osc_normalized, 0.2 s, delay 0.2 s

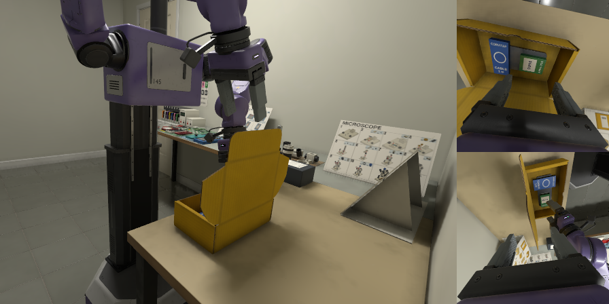R 581 -170 1071, 3 42 -91, -100 9 0, 70. L 510 -54 864, 26 -2 -97, 9 100 0, 82. Base. Camera 857 -580 1106, -58 78 -25, 78 62 9

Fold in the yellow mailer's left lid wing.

[0.006, 0.058, -0.126, 0.000, 0.000, 0.000, -0.49, -0.020, 0.052, 0.009, -0.091, 0.070, 0.088, -0.75, 0.000, 0.000, 0.000]
